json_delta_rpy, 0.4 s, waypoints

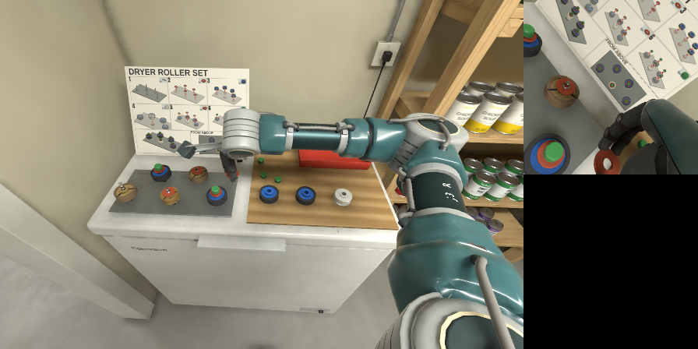R 541 -153 121, 0 0 -100, 99 -15 0, 25, tips 15 26 124, 24 64 125, 6 67 125, -10 43 56, -22 41 51. Base. Head -26 46. Camera 126 -40 551, 62 -31 -72, -45 -90 0

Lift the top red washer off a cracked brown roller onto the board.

{"arm": {"position": {"x": -39.8, "y": -83.8, "z": -10.7}, "rotation": {"roll": -0.1, "pitch": 0.3, "yaw": 0.0}, "grip": 0.10, "thumb": {"thumb_x": 1.0, "thumb_y": 10.4, "thumb_z": -2.4}, "index": {"index_x": -1.2, "index_y": -5.1, "index_z": -1.2}, "middle": {"middle_x": -0.1, "middle_y": -4.8, "middle_z": -1.7}, "ring": {"ring_x": -0.1, "ring_y": 0.2, "ring_z": -0.1}, "little": {"little_x": 0.7, "little_y": -0.8, "little_z": 0.7}}, "base": {"forward": -0.2, "left": -0.1, "turn_left": 0.0}}
